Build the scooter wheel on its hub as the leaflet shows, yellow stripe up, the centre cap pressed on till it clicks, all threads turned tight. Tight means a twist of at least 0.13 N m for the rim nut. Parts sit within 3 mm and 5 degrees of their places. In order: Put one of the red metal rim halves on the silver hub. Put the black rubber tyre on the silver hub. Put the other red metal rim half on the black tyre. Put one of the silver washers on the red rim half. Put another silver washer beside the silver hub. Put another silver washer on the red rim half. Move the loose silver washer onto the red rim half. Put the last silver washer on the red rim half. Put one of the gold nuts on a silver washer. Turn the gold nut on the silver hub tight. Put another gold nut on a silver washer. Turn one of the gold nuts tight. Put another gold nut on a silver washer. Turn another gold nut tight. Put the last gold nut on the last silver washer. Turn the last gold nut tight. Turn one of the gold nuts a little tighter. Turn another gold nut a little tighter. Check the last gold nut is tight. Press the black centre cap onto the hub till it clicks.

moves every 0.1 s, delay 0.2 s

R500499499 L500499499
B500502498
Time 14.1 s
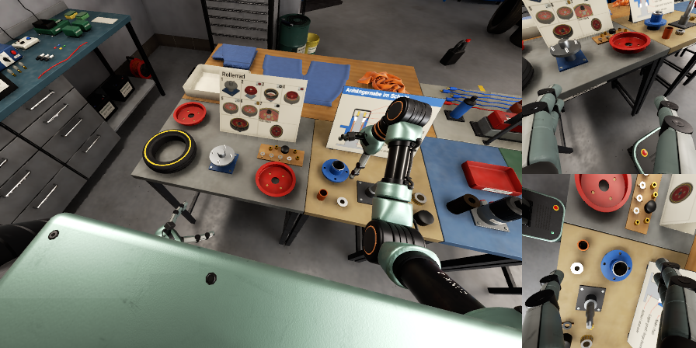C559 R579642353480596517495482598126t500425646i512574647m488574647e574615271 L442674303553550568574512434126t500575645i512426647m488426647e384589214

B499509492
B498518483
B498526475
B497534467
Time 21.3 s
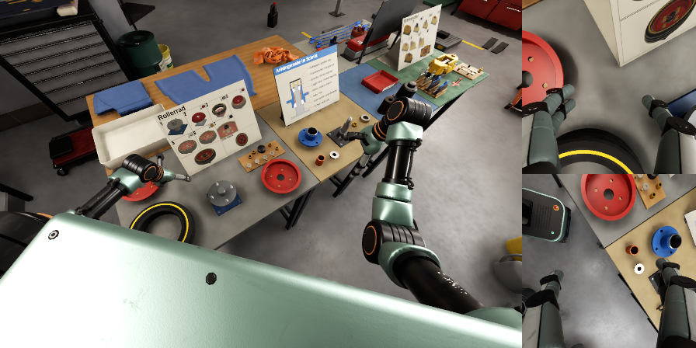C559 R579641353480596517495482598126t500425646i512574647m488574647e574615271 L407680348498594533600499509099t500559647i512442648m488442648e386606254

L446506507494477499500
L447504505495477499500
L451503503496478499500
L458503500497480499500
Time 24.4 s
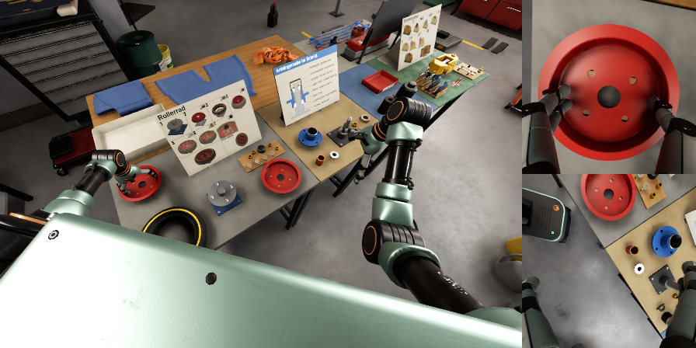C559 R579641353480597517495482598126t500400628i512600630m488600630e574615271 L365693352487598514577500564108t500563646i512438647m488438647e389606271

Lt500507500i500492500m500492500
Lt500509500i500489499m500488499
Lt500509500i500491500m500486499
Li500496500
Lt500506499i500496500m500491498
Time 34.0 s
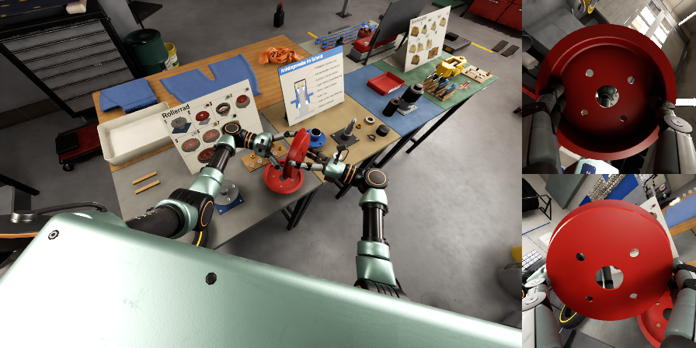C559 R533635347413510548545555570126t500413639i512586639m488586639e566630241 L530635349594501466522422559121t500567647i512429647m488428648e456619292

B498489544
Li500472484m500467479 B498487550
B498486555
B498484561
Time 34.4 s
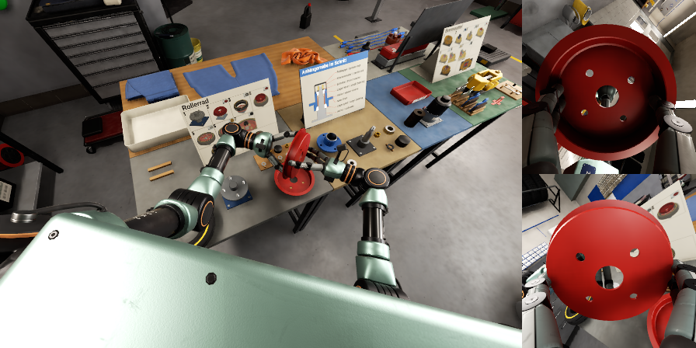C559 R533635347413510548545555570126t500413639i512586639m488586639e566630240 L530635349594501466522422559121t500567647i512428647m488429647e457619293

B498483566
Li500471483 B498482569
Lm500466479 B498481573
B498480576
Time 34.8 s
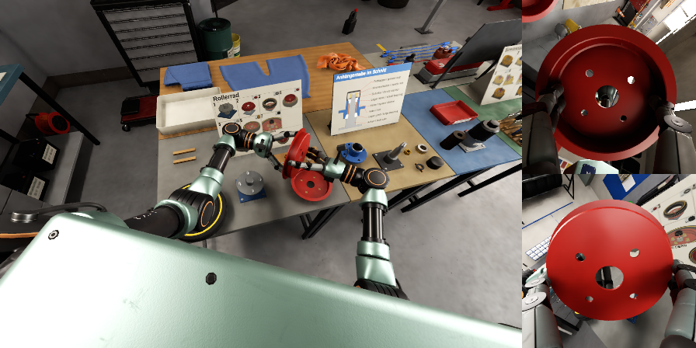C559 R533635347413510548545555570126t500413639i512586639m488586639e566630239 L530635349594502466522422558121t500567647i512428647m488429647e457619294

B498480579
B498480579
Li500470483 B498479582
Rt500538511i500471510m500471510 B498479581
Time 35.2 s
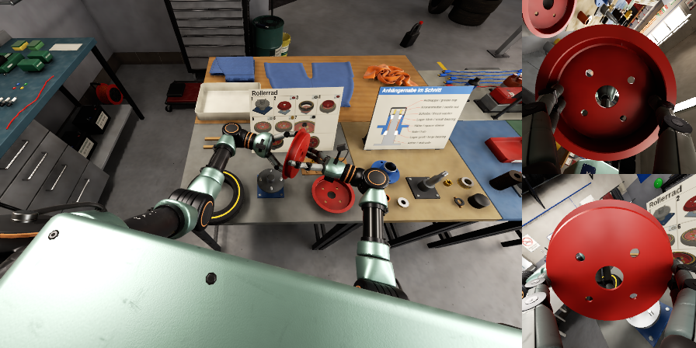C559 R533635347413510548545555570126t500413639i512586639m488586639e565630239 L530635349594502466522422558121t500567647i512428647m488428647e457619294

R500499499 Lm500465478 B498478583
B498478583
B498479581
Lm500466479 B498480579
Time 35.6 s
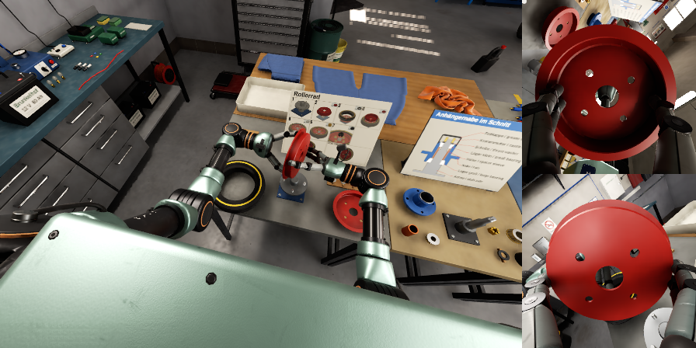C559 R533635347413510548546555570126t500413638i512586639m488586639e566630239 L530635349594502466522422558121t500567647i512428647m488428647e457619294

Li500470482 B498481576
B498481574
B498482570
Li500469482 B499483564
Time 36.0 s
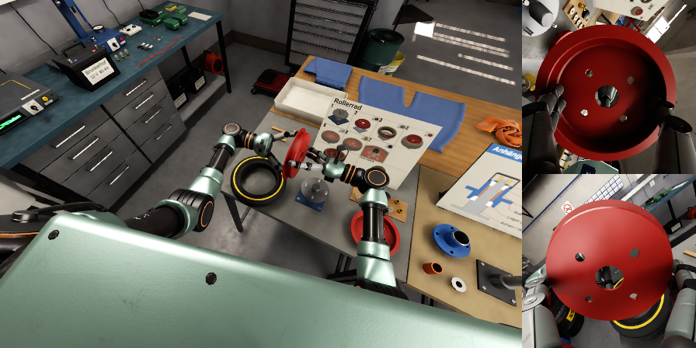C559 R533635347413510549546555570126t500413638i512586639m488586639e565630239 L530635349594502466522422558121t500567647i512428647m488428647e457619294

Lm500466480 B499484561
B498486555
B498488548
Li500469480 B499489543
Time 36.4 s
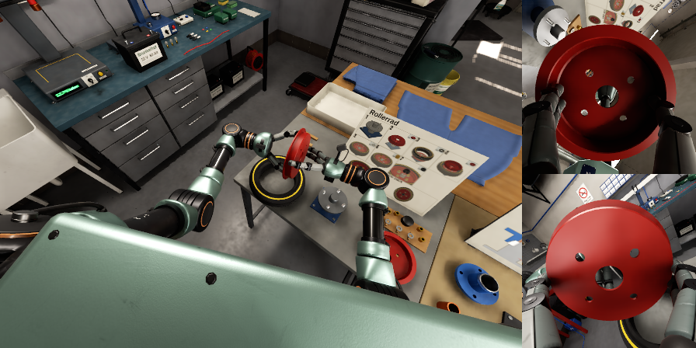C559 R533635347413510549546555570126t500413638i512586639m488586639e565630240 L530635349594502467522422559121t500567647i512428648m488428647e457619293

B499490538
Li500469479 B499492530
Li500468478m500466478 B499494522
Li500466476 B499496516
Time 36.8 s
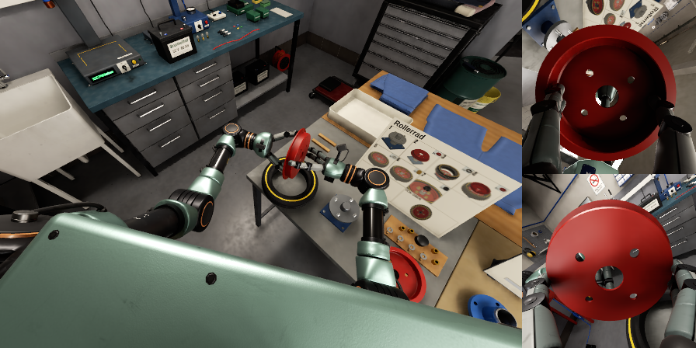C559 R533635347413510549546555570126t500413638i512586639m488586639e566630240 L530635349594502466522422559121t500567647i512429649m488428648e456619293

Li500468477 B499498509
Lt500540476i500470478m500466477
Li500473480
Li500475481
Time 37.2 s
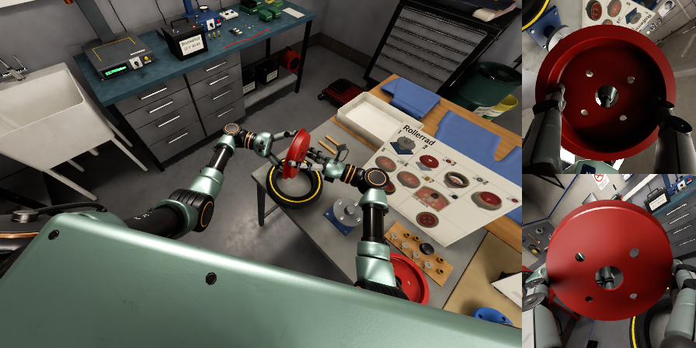C559 R533635347413510549546555570126t500413638i512586639m488586639e566630241 L530635349594502466522422559121t500567647i512429649m488428648e456619292

Li500480483
Li500481487
Li500480489
Li500482492m500464477
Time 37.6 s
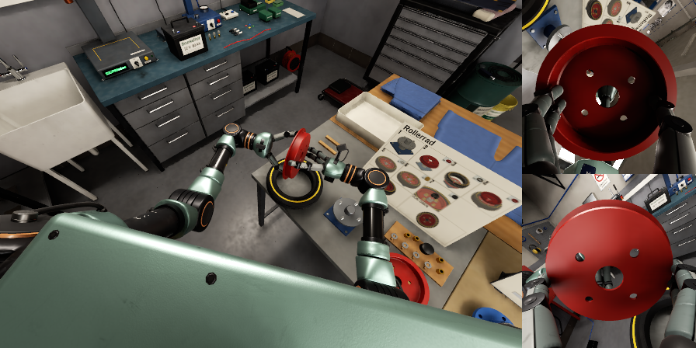C559 R533635347413510548545555570126t500413638i512586639m488586639e566630241 L530635349594501466522422559121t500567647i512429643m488429647e456619292

Li500482493
Li500482494m500463477
hold
Li500480494
Li500479493
L499499498t500520491i500498500m500484492
Lt500506497i500504500m500499498
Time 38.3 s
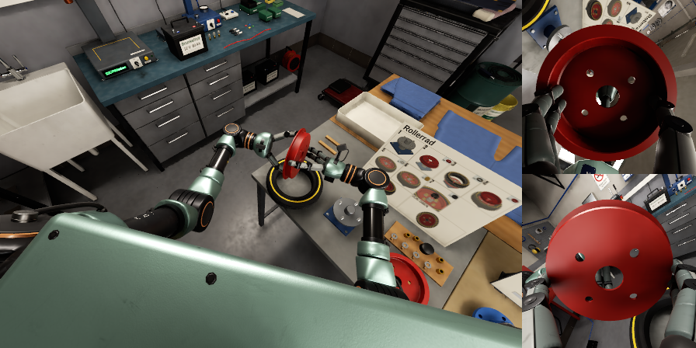C559 R533635347413510549546555570126t500413638i512586639m488586639e566630241 L530635349594502466522422558121t500567647i512429645m488429647e456619292

L498499499t500502498i500505500m500503499
L497498501t500499499i500507501m500504500
L494499503t500498499m500506500
R500498498 L489500504t500498499m500506500
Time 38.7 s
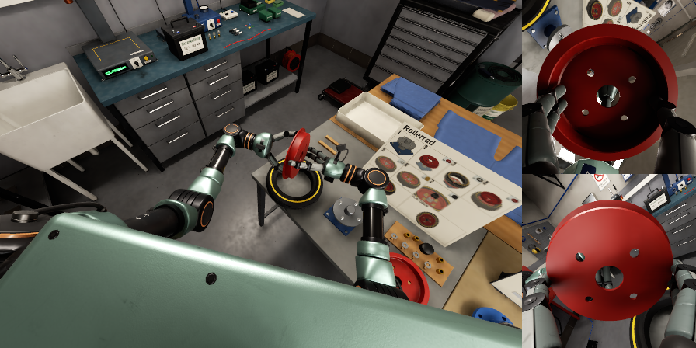C559 R533635347413510549546555570126t500413638i512586639m488586639e566630241 L529635349594501466522422559118t500567646i512433646m488431646e456619292

Rt500537511i500470510m500470510 L487500505i500502500m500504500
L491500503t500501500
Lt500488502i500511501m500511502
L499499499t500498500i500501500m500501500
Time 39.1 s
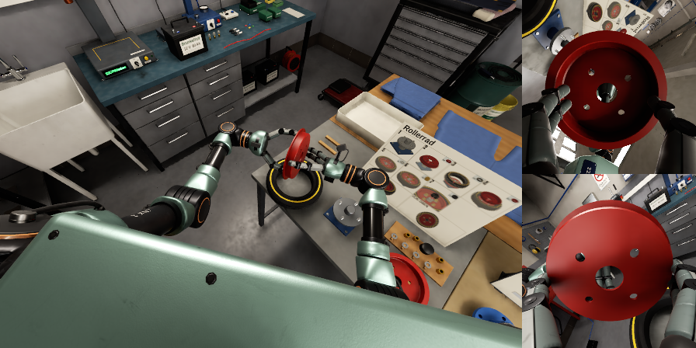C559 R533635347413510548546555570126t500414638i512586639m488586639e566630241 L525635351594501466522422558110t500565645i512437647m488437646e454618294

Li500499500m500499500
hold
hold
L499499498
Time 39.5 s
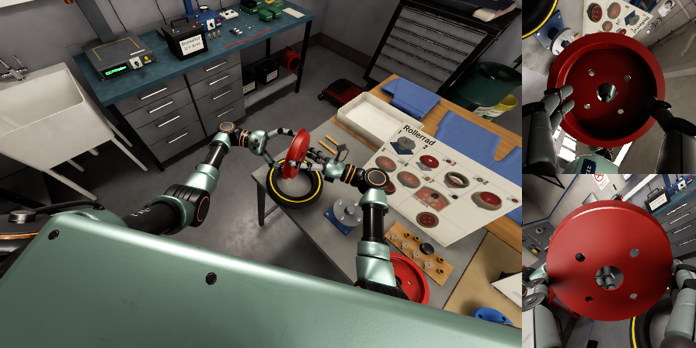C559 R533635347413510548546555570126t500413638i512586639m488586639e566630241 L525635352594501466522422559105t500562646i512440647m488440647e453618295

hold
L499499498
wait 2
R506497495500499499500 L491500503
R513497492499499497500 L481502508502499501500
R517500493497498491500 L473510509510495506500
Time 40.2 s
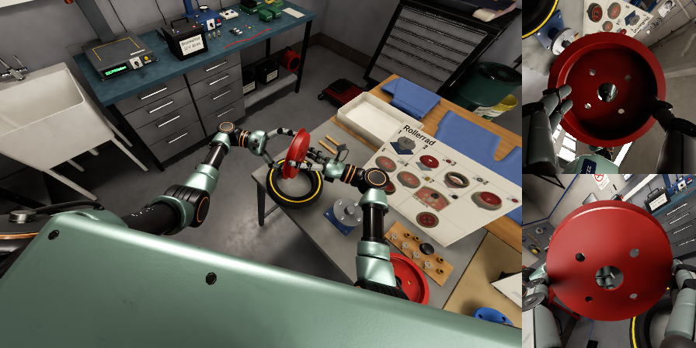C559 R533635347413510548546555570126t500413638i512586639m488586639e566630241 L525635351594501466522422559107t500563645i512439647m488439647e453618295

R517504494494498484500 L467518506519492511500
R517509495491499480500 L466523500522490514500
R519515495488500479500 L468524495522490516500
R522519494486502480500 L470524492520492516500
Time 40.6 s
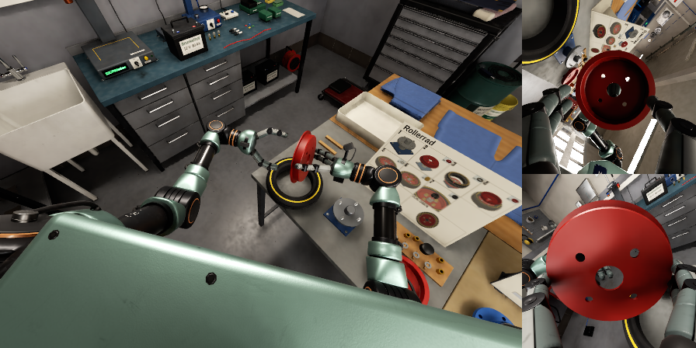C559 R540636344414524545551552569126t500413638i512586639m488586639e572629240 L514640355595514473526416548107t500563645i512439647m488439647e445620292

R525521494485505480500 L469523491520493517500
R529522493485508480500 L466522489521493519500
R531523490484509481500 L465520487521494519500
R532523487484511482500 L463517485520496519500
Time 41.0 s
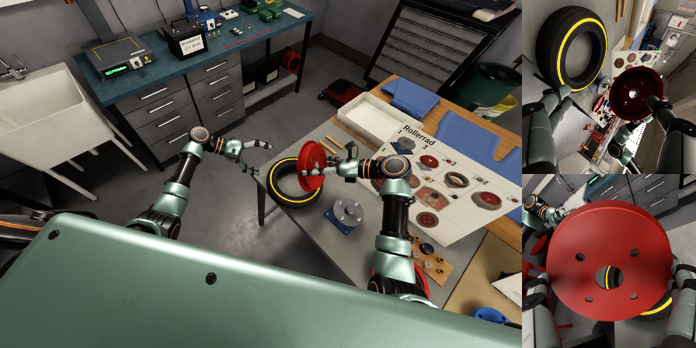C559 R550646343429558539569546557126t500413638i512586639m488586639e575628243 L500652354590543495543413525107t500563645i512439647m488438647e433626278

R532522485484512482500 L462514485520497520500
R534523481483514482500 L461510483522499522500
R534523478483515482500 L460507482522501523500
R534525473482516482500 L458504480522503524500
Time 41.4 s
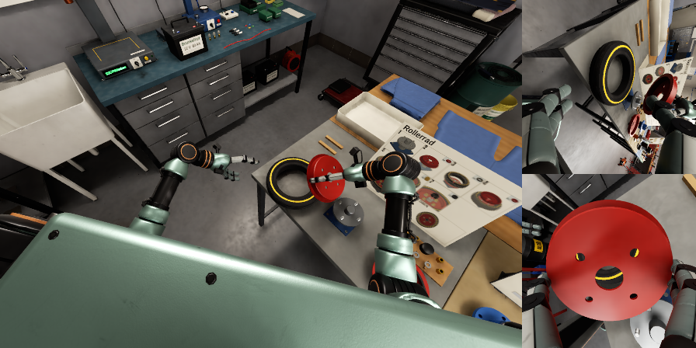C559 R565657338455584531588535533126t500413638i512586639m488586639e575628244 L483661348572567519567426503107t500563645i512439647m488438647e420627260

R532526470482517483500 L457501479523505526500
R526526470484515485500t500536511m500469510 L459498480522507526500
R520526472486512488500 L462498481520509525500
R512522479491508492500 L470499486514508521500
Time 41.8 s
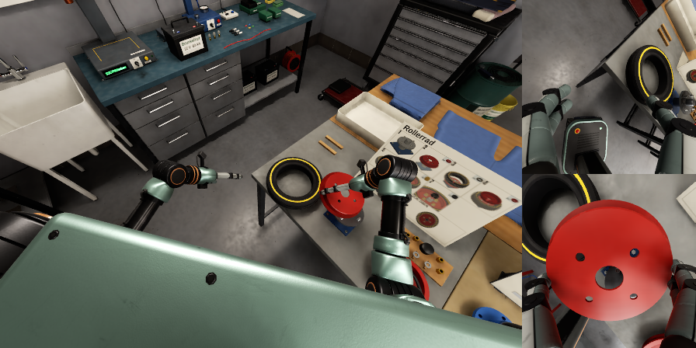C559 R581669327485598514599515503126t500413638i512586639m488586639e573629242 L464664341546578542589459479107t500563645i512439647m488438647e405621243

R505515488495504496500 L478501491509505515500
R502508495498501498500 L486502495505503509500
R501503498 L493502498502502505500
L496501498
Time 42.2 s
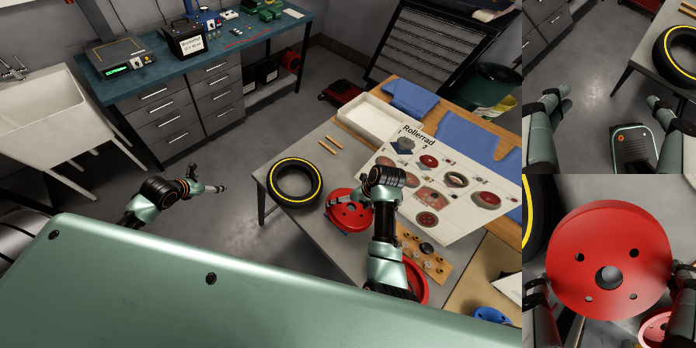C559 R588679318499600501599502489126t500413638i512586639m488586639e571630241 L450663336527579556593495463107t500563645i512439647m488438647e395612234

hold
L500499498
hold
hold
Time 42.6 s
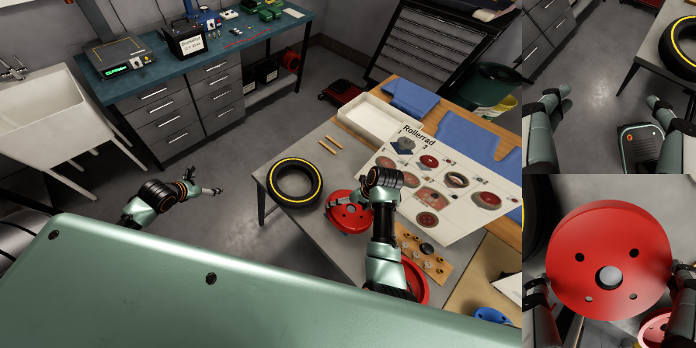C559 R588680318499600500599501489126t500413638i512585639m488586639e570630240 L448664335524579556592500461107t500563645i512439647m488438647e393611233

hold
hold
L500499500
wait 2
R501498499
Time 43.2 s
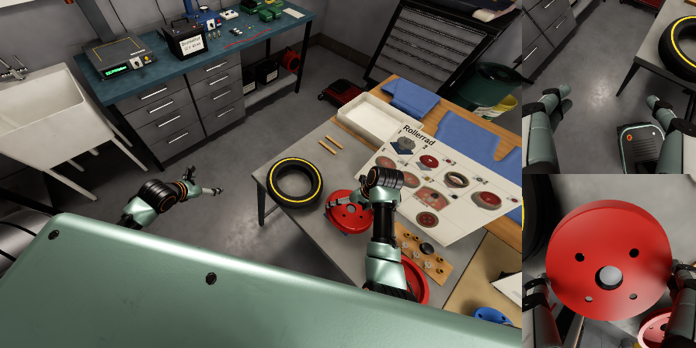C559 R588680318499600500599501489126t500413638i512585639m488586639e571630240 L448664335524579556592500461107t500563645i512439647m488438647e394611234

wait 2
R501500499
R502501500
hold
R500502499
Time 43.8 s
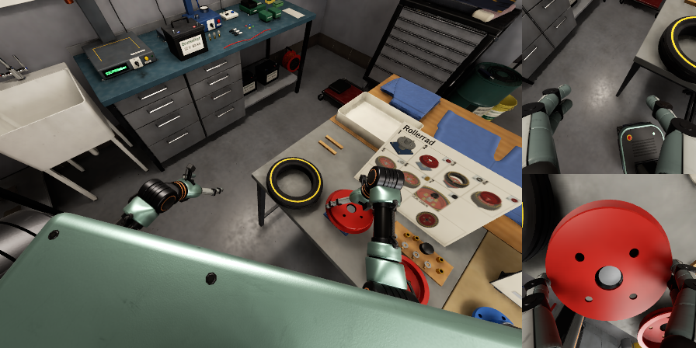C559 R588680318499600500599501489126t500413638i512585639m488586639e571630240 L448664335524579556592500461107t500563645i512439647m488438647e394611234

R499505498
R499507498499500500500
R500508499
R501508500
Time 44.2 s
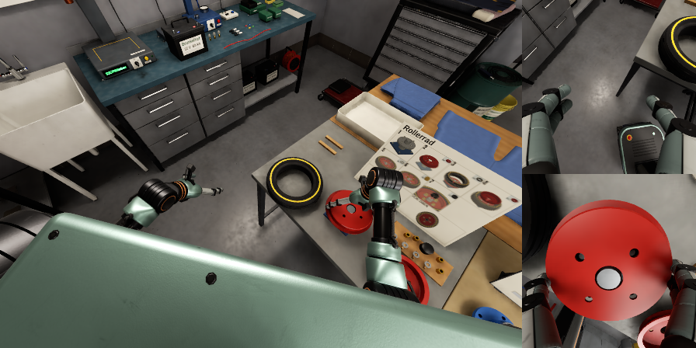C559 R589682318499600500599501489126t500413638i512585639m488586639e571630240 L448664335524579556592500461107t500563645i512439647m488438647e394611234

R500508499
R500506499
R500503499
hold
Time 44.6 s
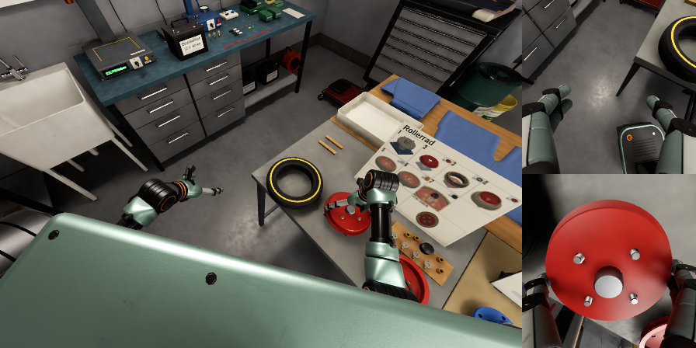C559 R589686318499600499599501489126t500413638i512585639m488586639e571630241 L448664335524579556592500461107t500563645i512439647m488438647e394611234

R500500499
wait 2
R500499499t500518508i500486506m500485506
R500498499t500501500i500500501m500500501
Rt500499499i500501499m500501499
R500496499t500498498i500502498m500502498
